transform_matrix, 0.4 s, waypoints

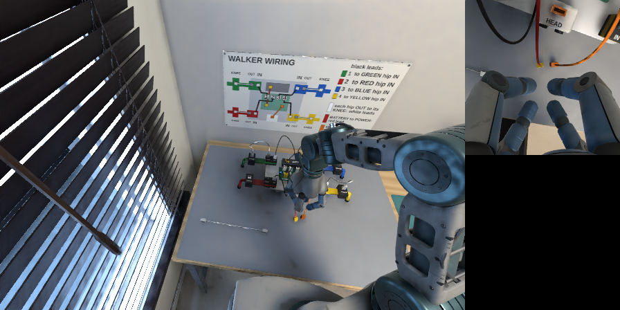R 433 11 131, -8 -8 -99, -40 -91 10, 27, tips 0 -24 157, 22 0 157, 0 22 158, -22 0 157. Base. Camera 17 178 804, 65 13 -75, 19 -98 0
matrix: 0.911 -0.403 -0.083 0.433 -0.409 -0.909 -0.076 0.011 -0.044 0.103 -0.994 0.131; gripper: 0.027; thumb: 0.000 -0.024 0.157; index: 0.022 0.000 0.157; middle: 0.000 0.022 0.158; ring: -0.022 0.000 0.157
base: 0.000 0.000 0.000

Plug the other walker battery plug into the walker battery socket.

matrix: 0.876 -0.476 -0.083 0.431 -0.481 -0.874 -0.072 0.010 -0.038 0.103 -0.994 0.031; index: 0.023 0.000 0.157; middle: 0.000 0.022 0.157
